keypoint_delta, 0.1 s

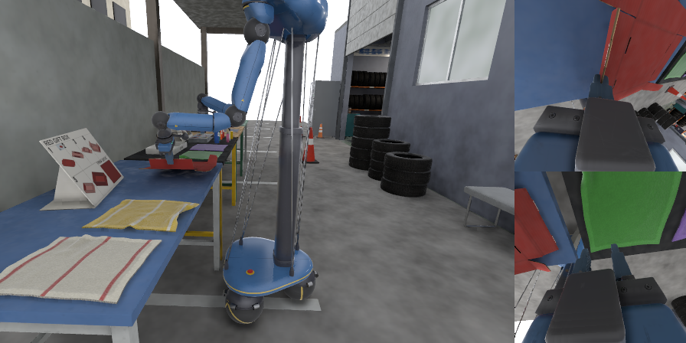R -375 238 1941, 0 100 1, -2 -1 100, 40. L -403 300 1267, -1 88 47, -2 -47 88, 2. Base. Camera 1232, 1 26 97, 100 -3 0

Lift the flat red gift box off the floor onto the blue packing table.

R500500500 L501510511499513476499506482 B500500500
